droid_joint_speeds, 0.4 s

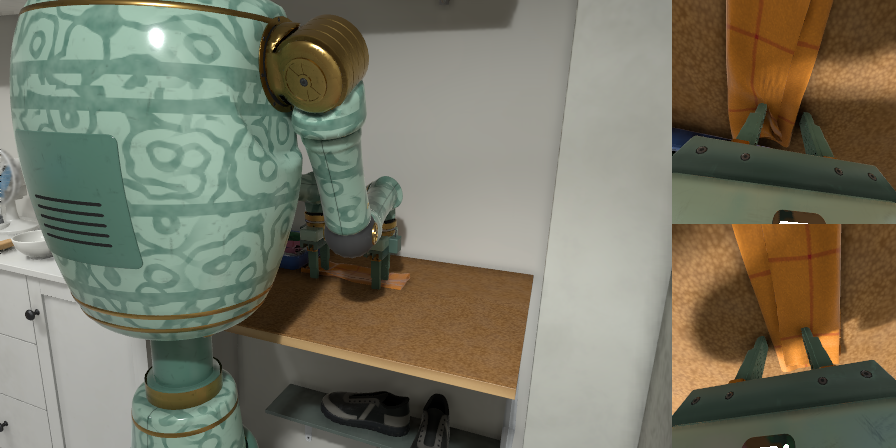R joints 28 -4 -8 72 142 116 60, 492 -171 14, 5 1 -100, 100 1 5, 48. L joints 52 -4 -66 49 69 -94 -13, 491 -7 14, 6 -1 -100, -100 0 -6, 48. Torso joints 459. Base. Camera -566 -547 440, 88 41 -25, 43 -90 1

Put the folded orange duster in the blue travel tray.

[0.06, -0.02, 0.03, -0.09, 0.01, -0.05, 0.01, 0.68, 0.04, -0.04, 0.01, -0.13, 0.00, 0.06, -0.08, 0.68, 0.000, 0.000, 0.000, 0.000]
